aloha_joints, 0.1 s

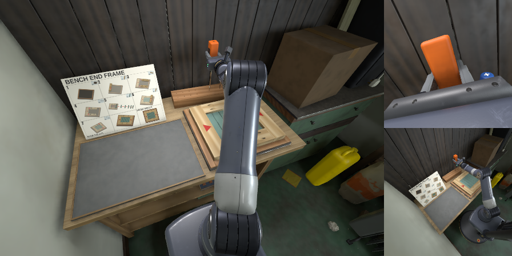R joints 26 56 60 141 35 -145, 798 -275 283, 99 -9 5, -9 -100 1, 42. Torso joints 507. Base. Head -20 49. Camera 15 125 680, 62 -23 -75, -35 -94 0
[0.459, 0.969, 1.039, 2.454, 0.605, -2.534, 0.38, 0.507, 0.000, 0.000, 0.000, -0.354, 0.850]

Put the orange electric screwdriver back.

[0.455, 0.983, 1.047, 2.501, 0.623, -2.575, 0.29, 0.507, 0.000, 0.000, 0.000, -0.352, 0.848]
